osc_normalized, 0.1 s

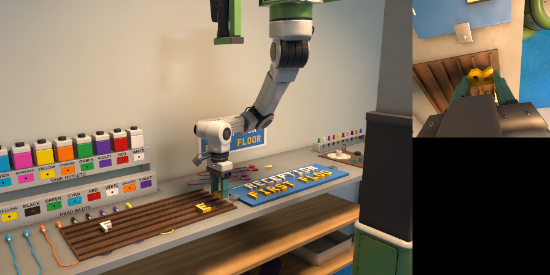R 450 216 911, 1 0 -100, -100 -2 -1, 49. Base. Camera -552 939 1406, 81 -54 -23, -56 -83 -2

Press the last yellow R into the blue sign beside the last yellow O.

[0.113, -0.099, 0.034, 0.000, 0.000, 0.000, 0.16, 0.000, 0.000, 0.000]
